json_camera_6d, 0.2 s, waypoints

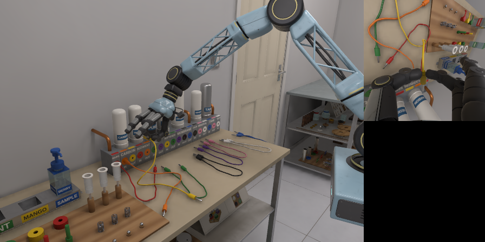R -130 72 1120, -43 90 -11, -53 -35 -77, 6, tips 0 -17 158, 30 95 177, 0 12 160, -30 95 176. Base. Camera 1415, 0 -95 -33
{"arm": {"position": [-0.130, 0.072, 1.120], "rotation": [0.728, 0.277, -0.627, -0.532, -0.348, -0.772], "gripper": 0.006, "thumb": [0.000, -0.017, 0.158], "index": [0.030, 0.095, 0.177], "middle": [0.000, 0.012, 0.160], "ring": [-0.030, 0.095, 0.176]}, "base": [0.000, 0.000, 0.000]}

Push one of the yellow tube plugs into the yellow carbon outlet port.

{"arm": {"position": [-0.145, 0.128, 1.156], "rotation": [0.747, 0.243, -0.619, -0.484, -0.438, -0.757], "gripper": 0.000, "thumb": [0.000, -0.008, 0.153], "index": [0.030, 0.095, 0.176], "middle": [0.000, -0.002, 0.152], "ring": [-0.030, 0.095, 0.176]}, "base": [0.000, 0.000, 0.000]}
